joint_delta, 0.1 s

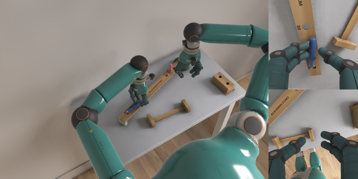R joints 147 91 -93 116 116 -95 165, 439 -262 178, -1 0 -100, -33 -94 1, 31, tips 0 -24 145, 12 23 147, -12 23 146. L joints 125 31 -73 82 -84 97 -97, 502 -50 69, -3 6 -100, -100 -7 2, 18, tips 0 19 145, 12 -16 147, -12 -16 147. Torso joints 323. Base. Camera -128 320 1138, 52 -29 -80, -54 -84 -5

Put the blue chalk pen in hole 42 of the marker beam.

R500500500500500500500499t500500500i500500500m500500500 L492498495503491492502492t500496500i500505500m500505500 B500500500
